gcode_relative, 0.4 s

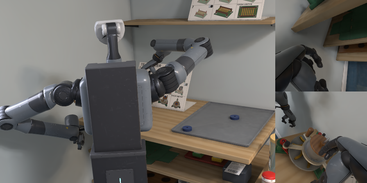R 601 -149 1030, -1 1 -100, 23 97 1, 66, tips 16 6 123, 27 88 124, 6 88 124, -13 41 67. L 401 258 722, 0 0 -100, -100 -9 0, 16, tips 18 -24 107, 26 -69 109, 6 -44 75, -13 -40 67. Base. Camera -1278 -102 1530, 96 1 -29, -1 -100 -7

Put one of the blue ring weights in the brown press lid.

T1 G91 G1 X-21.0 Y-87.5 Z-20.2 A-0.3 B0.0 C-8.4 S65.8
T2 G91 G1 X0.0 Y0.0 Z0.0 A0.0 B0.0 C0.0 S16.1
